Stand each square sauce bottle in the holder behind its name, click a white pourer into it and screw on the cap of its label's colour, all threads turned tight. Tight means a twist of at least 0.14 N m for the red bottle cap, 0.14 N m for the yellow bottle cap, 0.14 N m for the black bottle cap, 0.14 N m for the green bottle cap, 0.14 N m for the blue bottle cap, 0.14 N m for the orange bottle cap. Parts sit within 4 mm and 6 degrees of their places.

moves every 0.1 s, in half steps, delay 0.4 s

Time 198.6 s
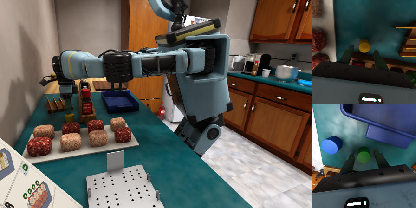C519 R433592567500600500438500421058e480522624 L403583441500600500460500592058e469522402

hold
hold
hold
R500500500500500500495
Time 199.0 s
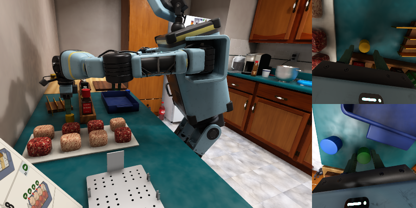C519 R433593567500600500440500420037e480521624 L403583441500600500460500592058e469522401

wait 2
R500484500
R497462495
R487438475500492500500
R477424450500480500500
R466424430500462500500
R458434417503444500500
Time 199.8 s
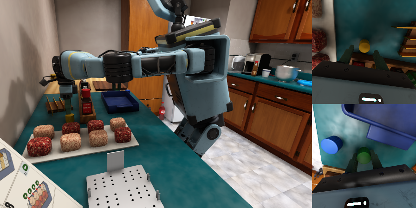C519 R433592567500600500440500420036e480521624 L403583441500600500460500592058e469522401

R455442412503434500500
R454446411501432499500e431478425
R455450409501432499500
R455450409500432500500
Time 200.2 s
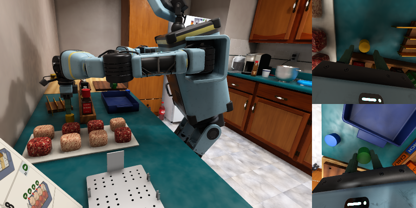C519 R428577558500600500453499412036e473518619 L403583441500600500460500592058e469522402

R455454409500432500500
R454452408501432501500
R456452408501434501500
R458454412500442500500
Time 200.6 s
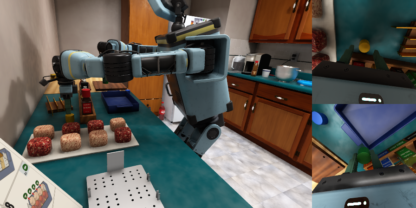C519 R418565538500600500501500400036e458514603 L403583441500600500460500592058e469522402

R463462424500460500500
R471474442501478501500e485476433
R482494466
R492510488
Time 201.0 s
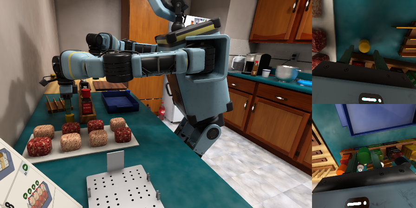C519 R410556521500600500544500410036e447510583 L403583441500600500460500592058e469522402

R497514500
R500510503
hold
R501502499
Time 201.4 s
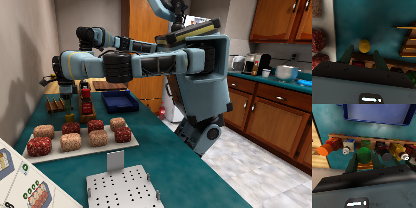C519 R402550506500600501566500425036e444506568 L403583441500600500460500592058e469522402

hold
R500500500
hold
hold
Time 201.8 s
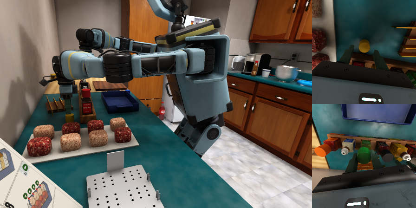C519 R402552506500600500566500425036e444507568 L403583441500600500460500592058e469522401

hold
R491504492
R485510484
R486520482
R488524487
R493526493
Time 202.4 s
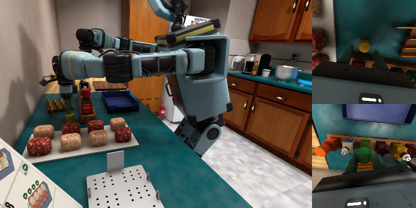C519 R402552506500600500566500425036e444507568 L403583441500600500460500592058e469522401

R499524499
R500520500
R499518501
R499514501
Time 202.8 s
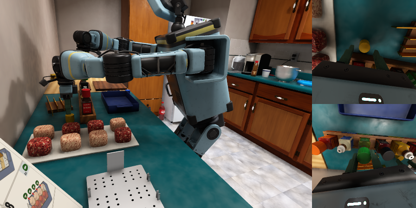C519 R399555502500600500566500425036e443508564 L403583441500600500460500592058e469522402

R500510500
hold
hold
R500504500
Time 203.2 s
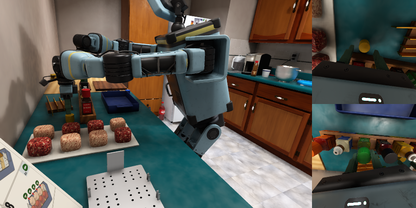C519 R399559502500600500566500425036e443511564 L403583441500600500460500592058e469522402

R499498501
R500496503
hold
R501502501
